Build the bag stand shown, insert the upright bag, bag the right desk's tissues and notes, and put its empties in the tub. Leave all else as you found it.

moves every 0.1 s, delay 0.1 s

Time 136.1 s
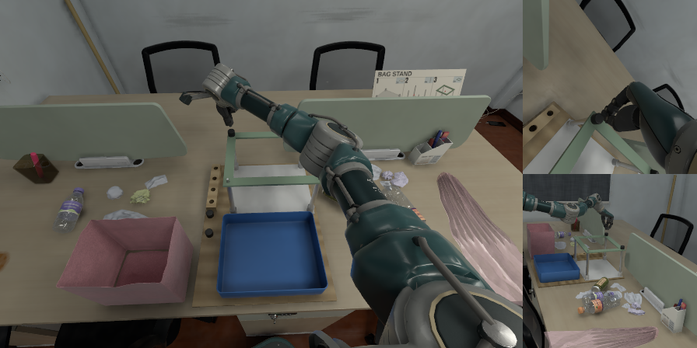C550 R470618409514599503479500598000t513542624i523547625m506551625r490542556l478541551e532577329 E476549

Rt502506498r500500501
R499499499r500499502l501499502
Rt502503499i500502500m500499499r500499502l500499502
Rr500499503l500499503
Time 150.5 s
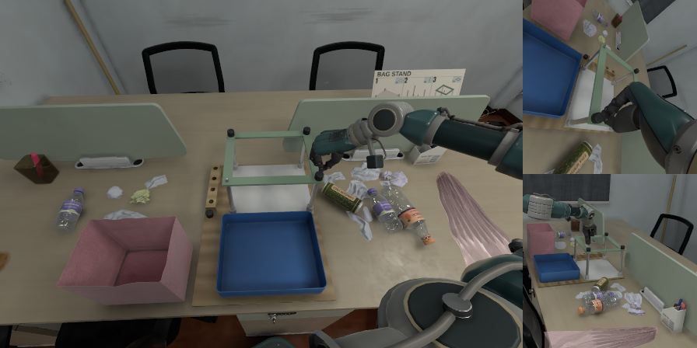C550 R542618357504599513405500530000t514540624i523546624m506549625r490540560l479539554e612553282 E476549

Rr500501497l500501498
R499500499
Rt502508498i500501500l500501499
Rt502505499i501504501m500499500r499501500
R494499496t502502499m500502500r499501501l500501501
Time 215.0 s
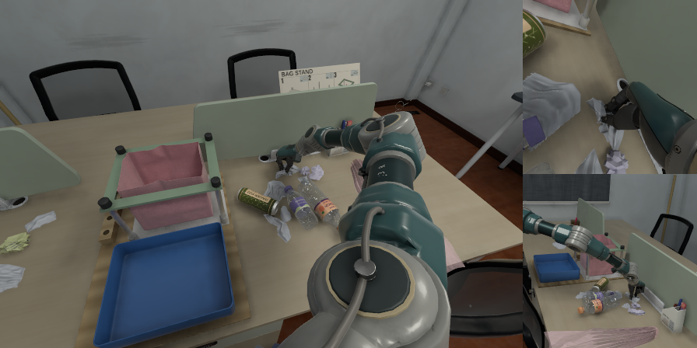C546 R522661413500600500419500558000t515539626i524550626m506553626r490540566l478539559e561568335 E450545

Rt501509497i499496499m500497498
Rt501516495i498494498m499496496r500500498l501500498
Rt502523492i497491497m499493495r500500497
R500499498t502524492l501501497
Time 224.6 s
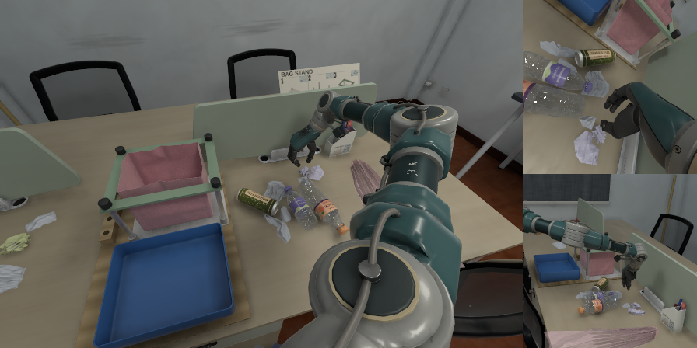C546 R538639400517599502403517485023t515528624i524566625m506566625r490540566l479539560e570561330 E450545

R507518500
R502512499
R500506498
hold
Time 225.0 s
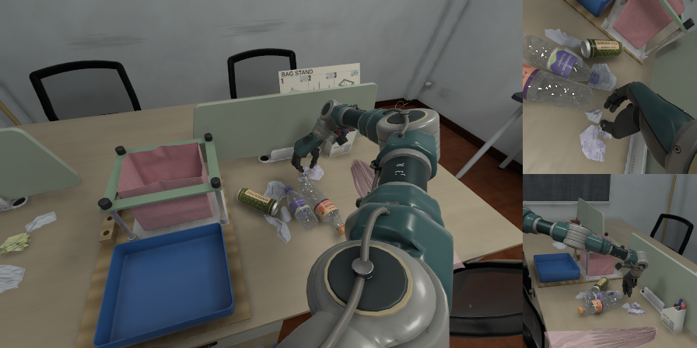C546 R541646401517598502403517484023t515528624i524566625m506566625r490540566l479539560e566564332 E450545

hold
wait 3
R499498498
hold
hold
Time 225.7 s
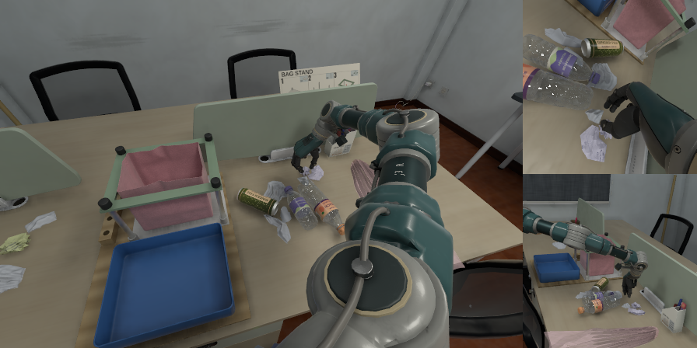C546 R541646401517598502403518484023t515528624i524566625m506566625r490540566l479539560e566564332 E450545

hold
R500506499500499500500
R501514499
R500522499
R501524499
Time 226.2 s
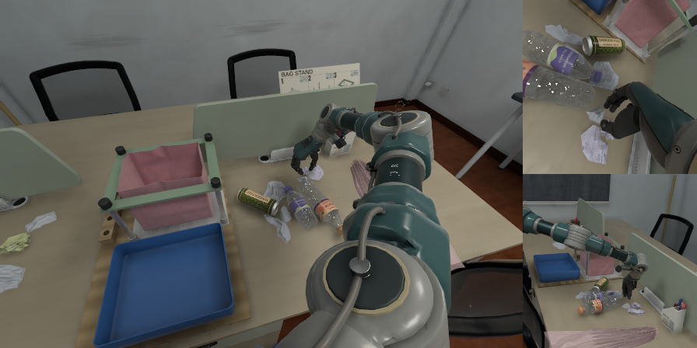C546 R541651401517598502403517483023t515528624i524566625m506566625r490540566l479539560e564567334 E450545

R500522498
R501516498501499500500
R500512498
R500510498
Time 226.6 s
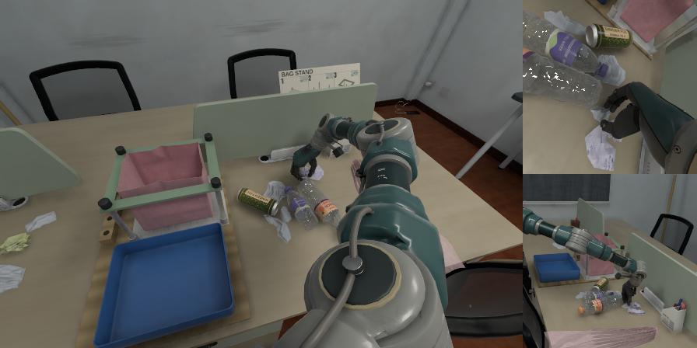C546 R542659401517598503403518483023t515528624i524566625m506566625r490540566l479539560e561570335 E450545

R499506498
hold
hold
Rt500505500i500496500m500495500
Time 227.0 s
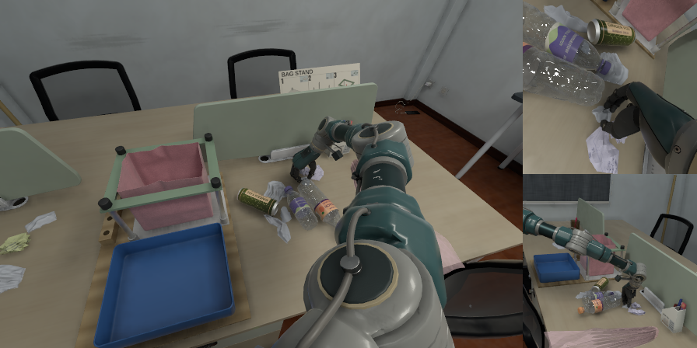C546 R541661402517598503403517482023t515528624i524566625m506566625r490540566l479539560e559572335 E450545

R500500498
Rt500505500i500496500
Rt500504500i500496500m500495500
Rt500504500i500496500m500495500
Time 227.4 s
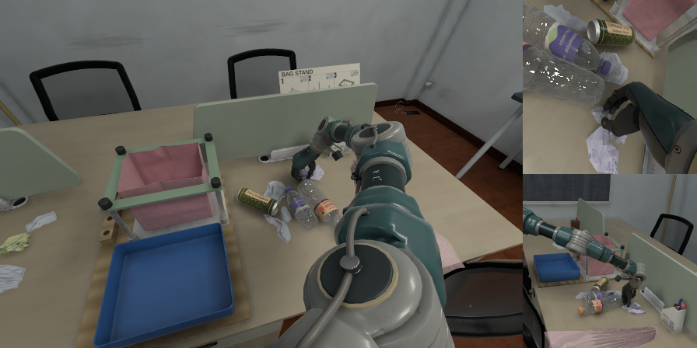C546 R541661402517598503403517482013t515533624i524562625m506561625r490540566l479539560e559573335 E450545

Rt500504500i500496500m500495500
Rt499504500i500496500m500495500
Rt499504500i500496500m500495500
Rt500505500i500496500m500495500
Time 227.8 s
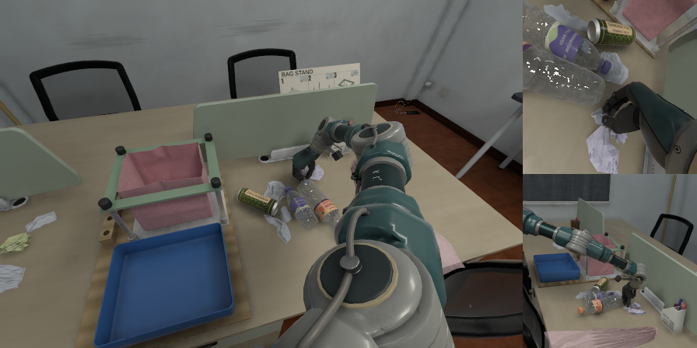C546 R541661402517598503403517482003t515538624i524557625m506555625r490540566l479539560e559573335 E450545

Rt500505500i500496500m500495500
Rt500506500i500496500m500495500
Rt500506500i500495500m500495500
Rt500507499i500495499
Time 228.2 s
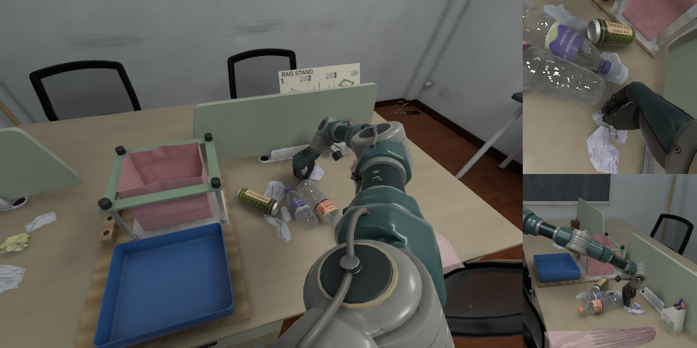C546 R541661402517598503403517482000t515540626i524553626m506551627r490540566l479539560e559573335 E450545

Rt500504499m500497499
Rt500513496i498494498m499494497r500500499l500500499
Rt501520493i497491497m499491495r500500497l500500497
Rt502524491i496489496m498489494l501500497
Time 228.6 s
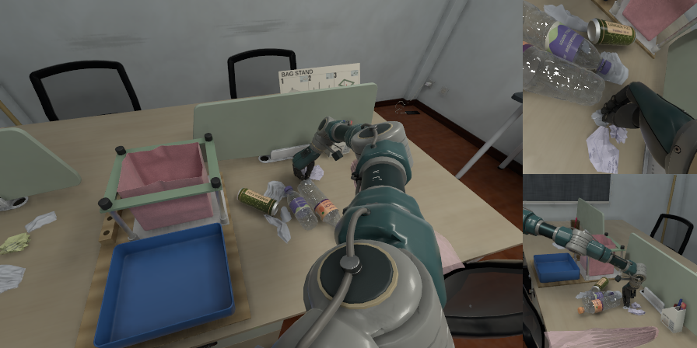C546 R541661402517598503403518482000t515541626i525551626m506549627r490540565l479539559e559573335 E450545

Rr500500497
Rr500500497l501501498
R499499498l501500498
Rr500500497l500500498
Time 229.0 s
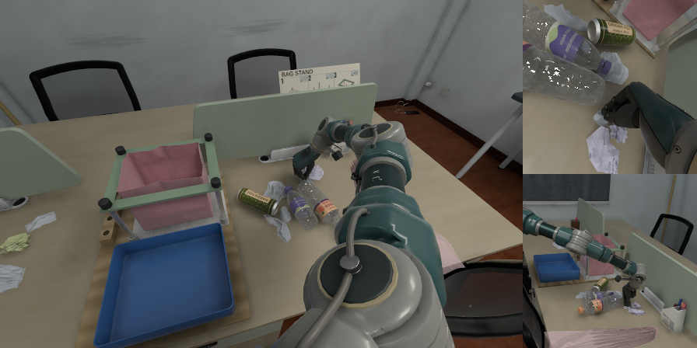C546 R541661402517598503403518482000t514545625i524551626m503544624r490540561l479540556e559573335 E450545

Rr500500497l500500498
R500500498t503519493l500500498
Rr500501498l500501498
R500495497r500501498l500501498
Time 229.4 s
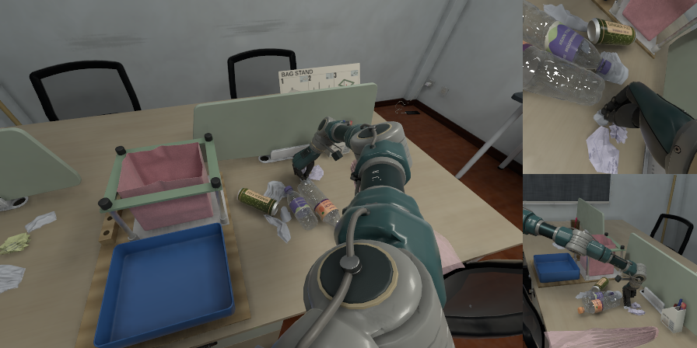C546 R541662402517598503403517482000t514546625i524551626m503544624r490540559l479540553e558573335 E450545

R500487497
R498474497r500501499l500501499
R495461497
R488453495r499501499
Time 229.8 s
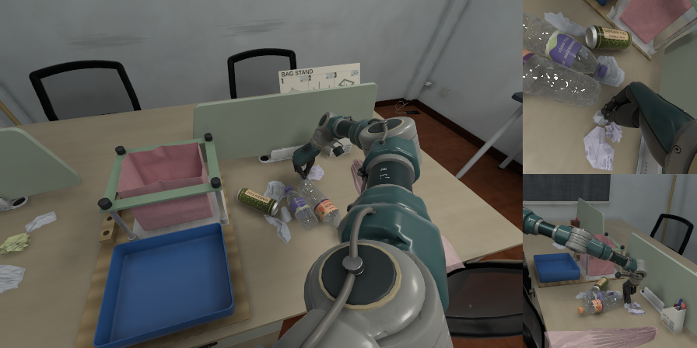C546 R541655401517598503403518482000t514546625i524551626m503544624r490541557l478541551e561570334 E450545

R479451492r499501499
R470453490r500502499
R464458488
R460462487
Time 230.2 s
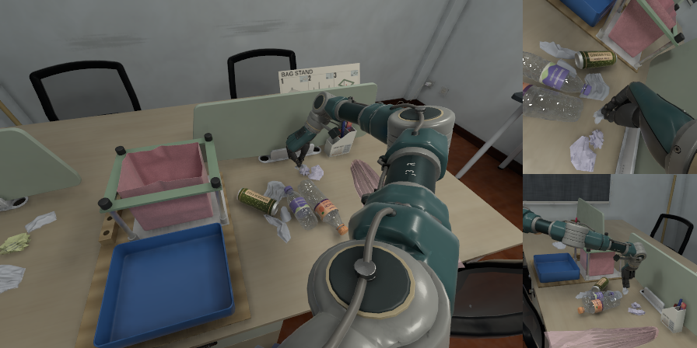C546 R530634398517598504403518482000t514546625i524551626m503544624r490543556l478541551e570560330 E450545

R458464486
R458463486
R458463486
R459465487
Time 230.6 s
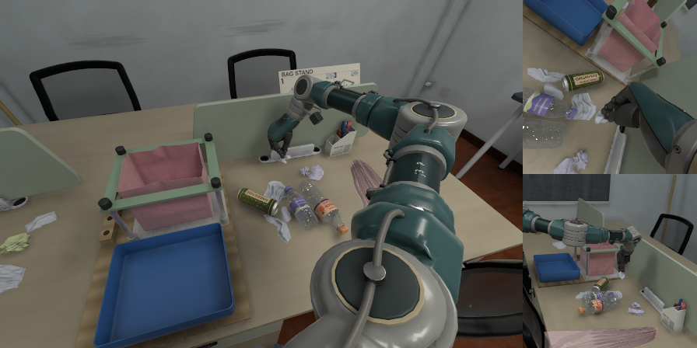C546 R515622394518598503403518482000t514547625i524551626m503544624r490543556l478541551e570559330 E450545

R461468487
R467473489
R473477491
R480483493e492497506
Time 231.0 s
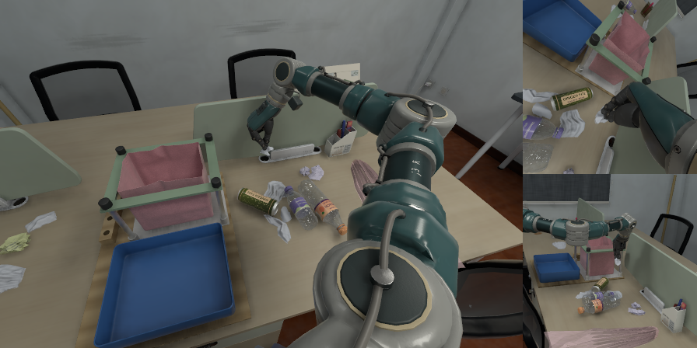C546 R499609390518598503403518482000t514547625i524551626m503544624r490543556l478541551e566559333 E450545

R487488494
R493493496
hold
hold
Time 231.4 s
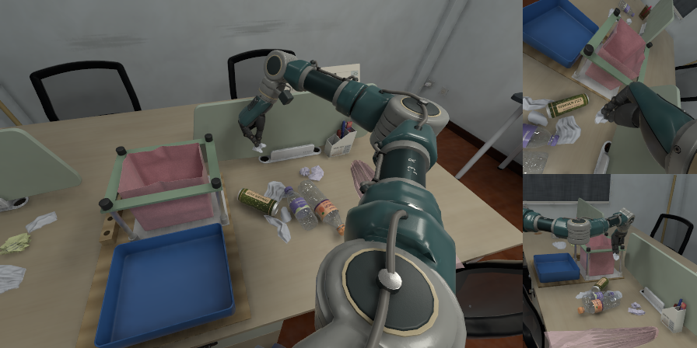C546 R495606388518598503403518482000t514547625i524551626m503544624r490543556l478541551e564559334 E450545

hold
R500499498
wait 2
R492497496
R482494494
R468491490
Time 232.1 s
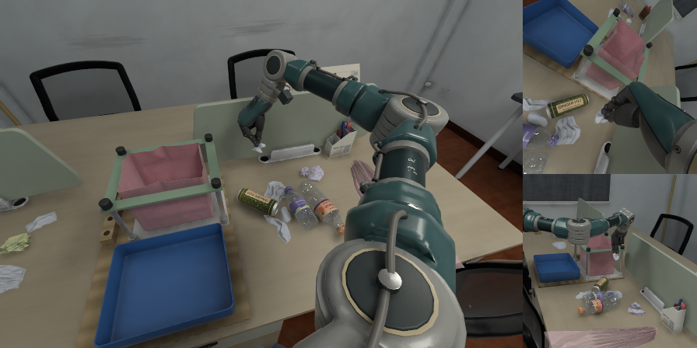C546 R494606388517598503403518482000t514547625i524551626m503544624r490543556l478541551e564559334 E450545

R459489488
R451487485
R448487484500501501500e471497513
R446488483500501502500
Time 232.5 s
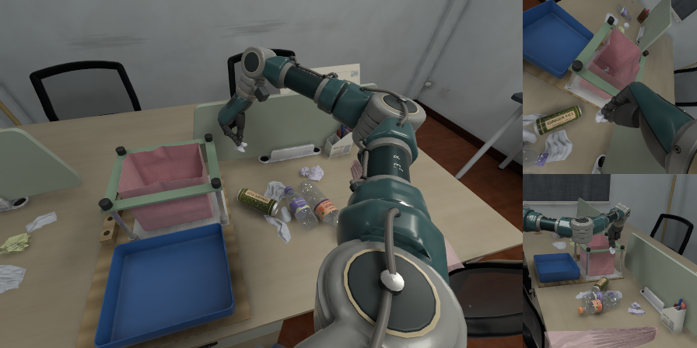C546 R479602384518598503403518482000t514547625i524551626m503544624r490543556l478541551e555559338 E450545

R446490484500502503500
R446493484500502504500
R446496484500503506500
R447499484500503507500
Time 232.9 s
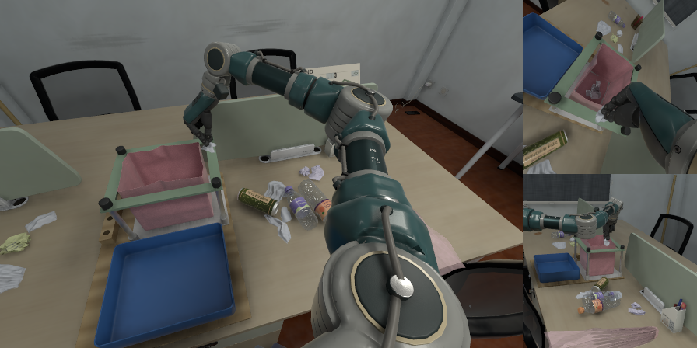C546 R457598378514599502402515485000t514547624i524551626m503544624r490543556l478541551e542558343 E450545

R448503484499504508500
R452513485499504507500e474506503
R459523487499504507500
R470533490500503505500
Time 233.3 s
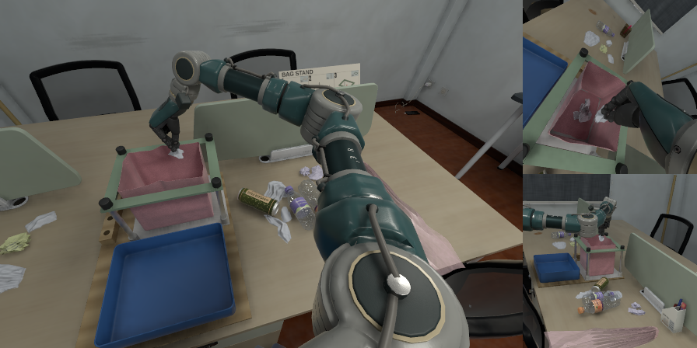C546 R433601372504600500401504490000t514547624i524551626m503544624r490543556l478541551e529561345 E450545

R481539493500502504500
R491541496
R497537498
R500529498
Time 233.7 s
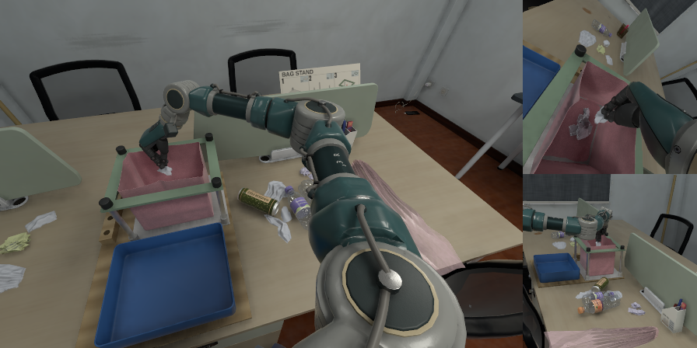C546 R426614370500600500400500492000t514547624i524551626m503544624r490543556l478541551e526566344 E450545

R500521498
R500511499t502509497i498495498m503501499r499499502l500500501
Rt502492500i500507500m503513501r500499504l501498505
Rt501482500i500514500m503525503r500496507
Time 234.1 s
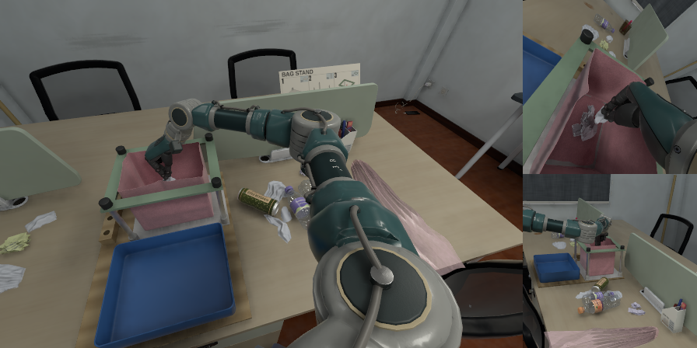C546 R426624370500600500400500492000t514547624i524552626m503545624r490543556l478541551e526570344 E450545

R501499498t501481500i500516500m501521502r500498508l501498506
Rt499479500i499513499m500513501
Rt500490500i499505499m500503499l500500503
Rt499496500
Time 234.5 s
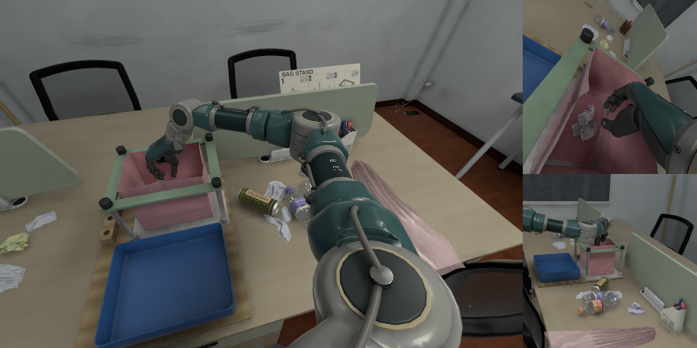C546 R426624370500600500400500492024t516529624i524568626m506568626r490540565l479539558e526570344 E450545

Ri500499500r500500501
Rt500501500
hold
hold
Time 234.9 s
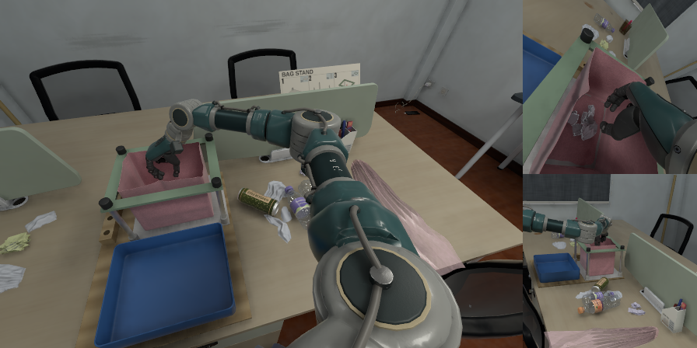C546 R426624370500600500400500492028t515525624i523569625m506568626r490540566l479539559e526570344 E450545

hold
hold
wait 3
R500490498e499494501
R500480498e501490501
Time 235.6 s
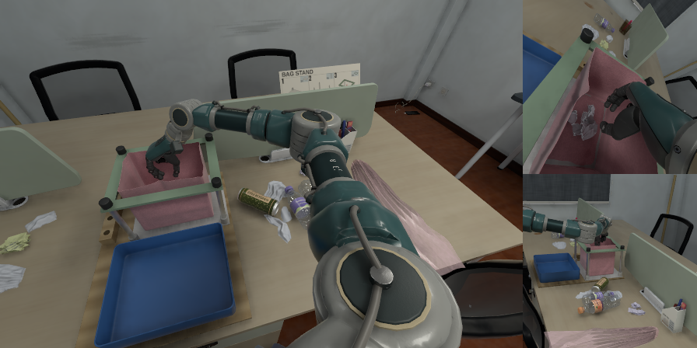C546 R426623370500600500400500492028t515525624i523568625m506568626r490540566l479539559e526569344 E450545

R500465498e500485502
R502457498
R509453499500503500500
R517457500500507500500t500497500i500502500m500503500
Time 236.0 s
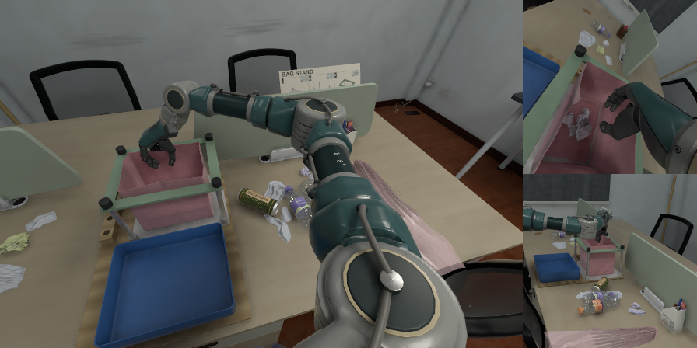C546 R426610370500600500400500493028t515525624i523568625m506568626r490540566l479539559e527564345 E450545

R529468502500511500500t500492500i500508500m500508500
R538480504500515500500t500487500i500513500m500513500
R546491506500518500500
R548495507500519500500
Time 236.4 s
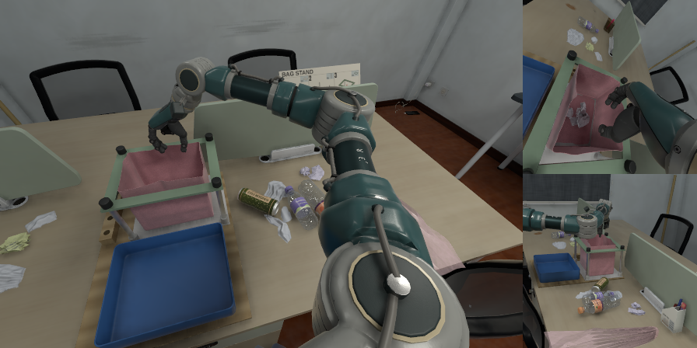C546 R441598372499600500401499514051t515514624i524580626m506580626r490540566l479539559e542559343 E450545

R549497507500519500500
R549498507500519500500
R550501509499519499500
R551505511499519499500
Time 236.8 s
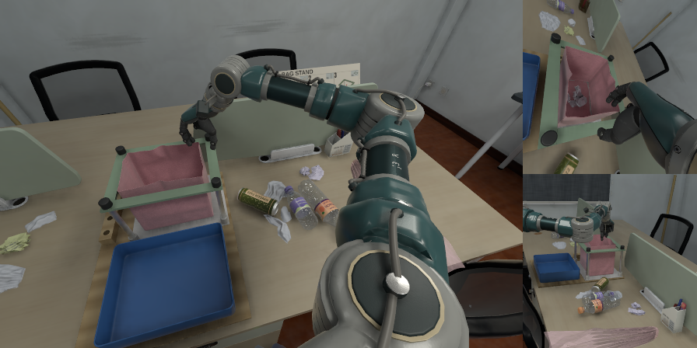C546 R459598375499600501407499537055t515512624i524582625m506582626r490540566l479539559e556558338 E450545

R551509514500519500500
R551512515500519500500
R551515517500518500500
R550517518500518499500
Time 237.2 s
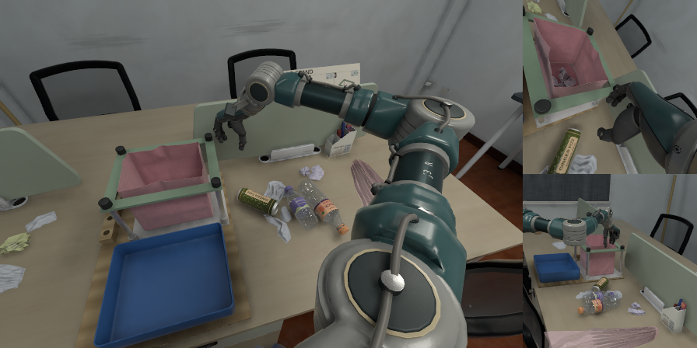C546 R479602381499600500420499560055t515512624i524582625m506582626r490540566l479539559e571557330 E450545

R549520519500517499500
R547522520500516500500
R546524521500516500500
R545526522500515500500e512500490
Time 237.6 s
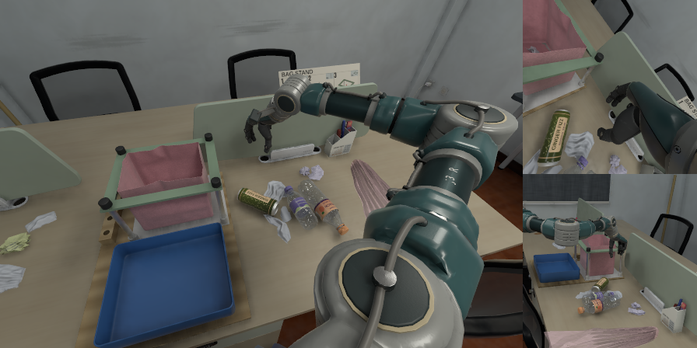C546 R499610390500600500436500577055t515512624i524582625m506582626r490540566l479539559e580555322 E450545

R544527522501515500500e508502493
R543527522501515500500
R543527521500515499500
R544528522500514499500
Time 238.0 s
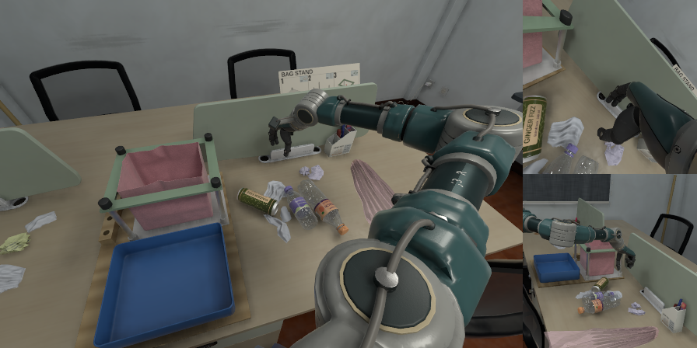C546 R517622399499600500454500589055t515512624i524582625m506582626r490540566l479539559e584555319 E450545

R544528522501514500500
R543528521501514500500
R538529519500513500500
R531530516500511500500
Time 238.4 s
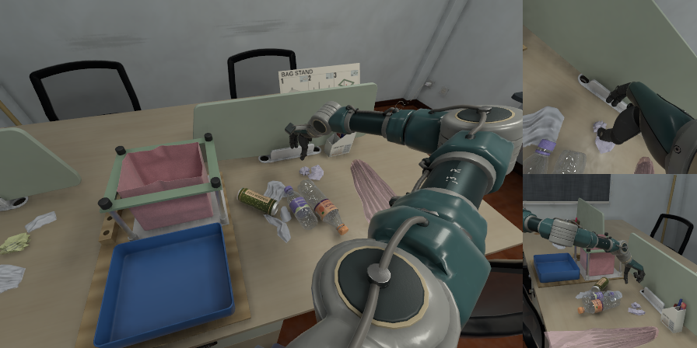C546 R535633409500600500473500596055t515512624i524582625m506582626r490540566l479539559e583555319 E450545

R522529511501508500500
R514525506501505499500
R506519502
R502512500500501500500
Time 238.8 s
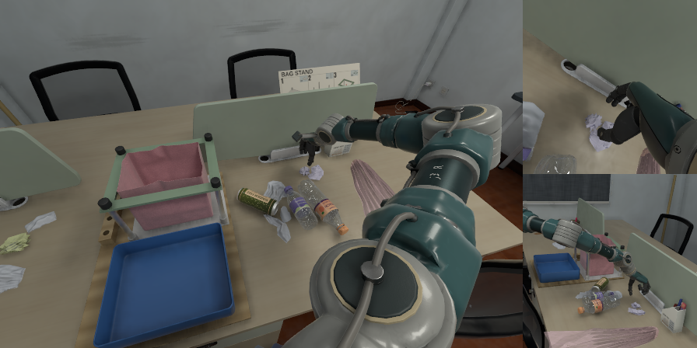C546 R543645413500600500482500598055t515512624i524582625m506582626r490540566l479539559e580556322 E450545

R500506498
hold
hold
hold
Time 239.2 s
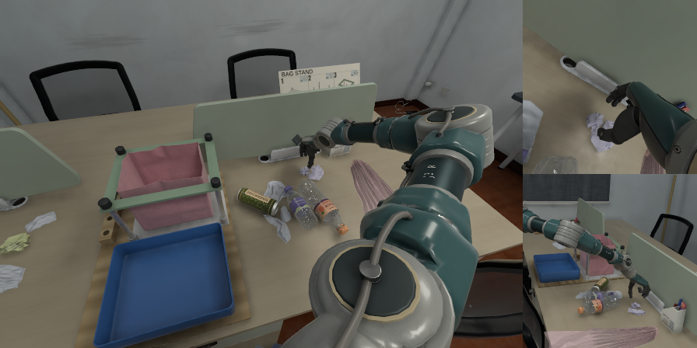C546 R543647413500600500483500599055t515512624i524582625m506582626r490540566l479539559e578557324 E450545

R499506498
R499514498
R499522498
R500524497
R500522497
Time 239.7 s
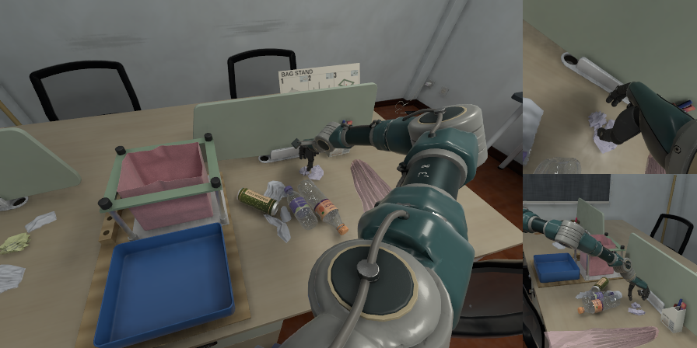C546 R543652414500600500483500599055t515512624i524582625m506582626r490540566l479539559e576559326 E450545

R500517497
R499513498
R499510498
R499506498
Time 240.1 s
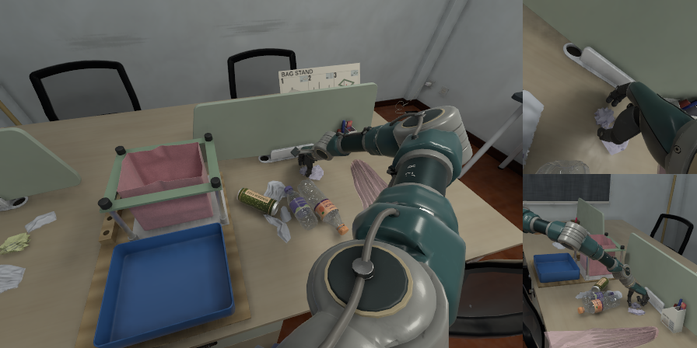C546 R543660413500600500483500599055t515512624i524582625m506582626r490540566l479539559e573561328 E450545

hold
hold
Rt500504500i500497500m500497500
Rt500506500i500495500m500495500
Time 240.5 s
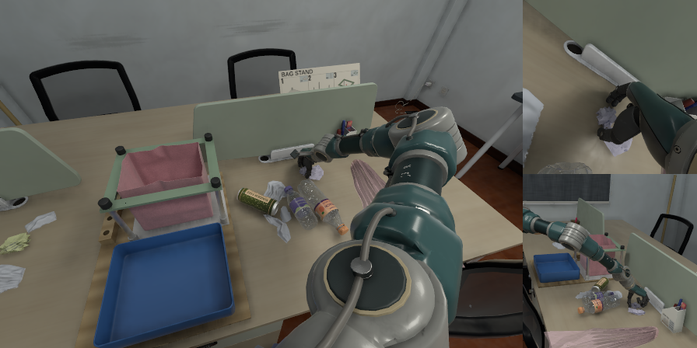C546 R543662414500600500483500599055t515512624i524582625m506582626r490540566l479539559e572562329 E450545

Rm500495500
Rt500504500i500495500m500494500
Rt500504500i500495500m500494500
Ri500495500m500494500
